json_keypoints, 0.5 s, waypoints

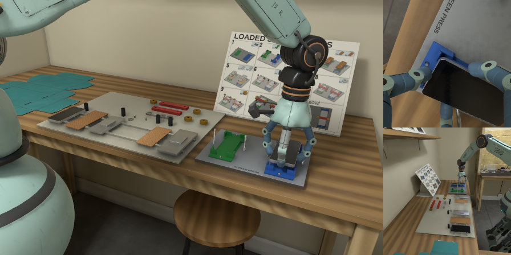R 400 -433 46, -4 1 -100, 100 0 -4, 57, tips 0 -30 145, 35 19 146, -35 19 146. Base. Camera -289 -496 424, 83 37 -42, 42 -91 3
{"arm": {"points": [405.5, -434.0, 165.9, 361.9, -433.2, 47.6, 438.9, -433.0, 44.3], "thumb": [0.0, -30.3, 144.9], "index": [35.0, 18.6, 146.3], "middle": [-35.0, 19.0, 146.3]}, "base": [0.0, 0.0, 0.000]}

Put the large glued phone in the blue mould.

{"arm": {"points": [406.5, -432.8, 150.0, 369.7, -432.9, 31.7, 432.0, -432.8, 28.7], "thumb": [0.0, -20.6, 141.6], "index": [10.9, 9.9, 139.1], "middle": [-11.3, 11.1, 139.2]}}
